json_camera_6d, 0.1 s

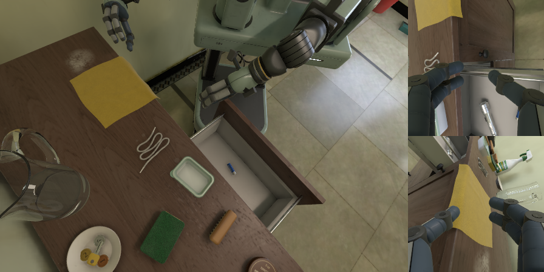R -248 -294 598, 22 97 -5, -17 -1 -99, 40, tips 0 -31 146, 12 26 147, -12 26 147. L 18 -103 563, -72 34 60, 57 -19 80, 33, tips 0 26 145, 12 -25 147, -12 -25 147. Camera 759, 14 -36 -92
{"right": {"position": [-0.248, -0.294, 0.598], "rotation": [0.961, -0.225, -0.160, -0.166, -0.008, -0.986], "gripper": 0.040, "thumb": [0.000, -0.031, 0.146], "index": [0.012, 0.026, 0.147], "middle": [-0.012, 0.026, 0.147]}, "left": {"position": [0.018, -0.103, 0.563], "rotation": [-0.384, -0.922, 0.055, 0.574, -0.192, 0.796], "gripper": 0.033, "thumb": [0.000, 0.026, 0.145], "index": [0.012, -0.025, 0.147], "middle": [-0.012, -0.025, 0.147]}}

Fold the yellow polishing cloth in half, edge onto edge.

{"right": {"position": [-0.239, -0.286, 0.637], "rotation": [0.981, -0.192, 0.027, -0.020, -0.236, -0.972], "gripper": 0.031, "thumb": [0.000, -0.026, 0.146], "index": [0.012, 0.025, 0.147], "middle": [-0.012, 0.025, 0.147]}, "left": {"position": [-0.052, -0.138, 0.559], "rotation": [-0.262, -0.964, 0.047, 0.435, -0.075, 0.897], "gripper": 0.034, "thumb": [0.000, 0.026, 0.146], "index": [0.012, -0.025, 0.147], "middle": [-0.012, -0.025, 0.147]}}
